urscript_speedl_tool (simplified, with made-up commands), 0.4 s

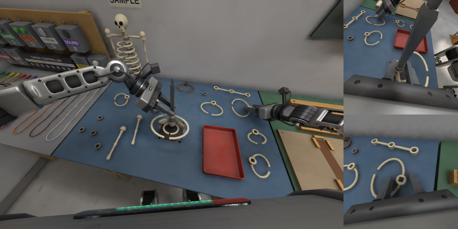R 412 452 388, -20 65 73, 96 0 27, 45. L -2 325 270, 75 64 -16, -20 0 -98, 25. Base. Head -4 53. Camera 471, 0 80 60, 100 0 0

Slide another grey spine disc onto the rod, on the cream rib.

right: speedl(in_tool([-0.003, 0.000, 0.004, 0.00, 0.00, 0.00]), a=5)
right: rq_move(151)
left: speedl(in_tool([-0.012, 0.000, 0.010, 0.00, 0.00, 0.00]), a=5)
left: rq_move(255)
set_base([0.000, 0.000, 0.000])
set_head([0.00, 0.00])
